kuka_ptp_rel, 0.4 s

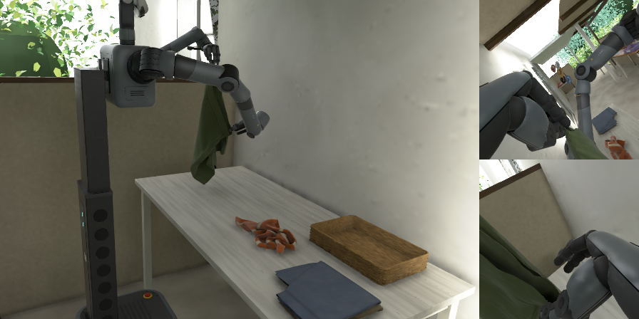R joints 78 36 -121 64 34 49 119, 590 25 1169, -55 69 -47, 78 62 -1, 60, tips 17 8 124, 27 85 125, 6 85 125, -16 85 121. L joints 53 69 -20 97 146 -78 -52, 511 134 1495, -8 -57 -82, 10 81 -57, 0, tips 11 -41 122, 23 -47 124, 6 -49 125, -13 -48 121. Torso joints 938. Base. Camera -393 -1690 1548, 50 83 -27, 86 -50 4

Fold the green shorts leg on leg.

; hold
